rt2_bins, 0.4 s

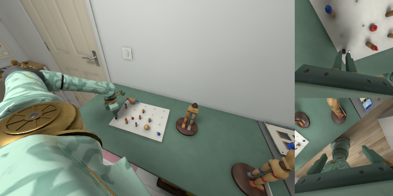R 379 -161 403, 0 0 -100, 0 -100 0, 110. L 279 551 52, -1 0 -100, -15 -99 0, 13. Base. Head 48 40. Camera 129 63 587, 51 57 -64, 74 -67 0

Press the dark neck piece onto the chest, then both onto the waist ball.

0 128 128 128 128 128 128 0 128 128 117 128 128 128 225 128 128 128 128 128
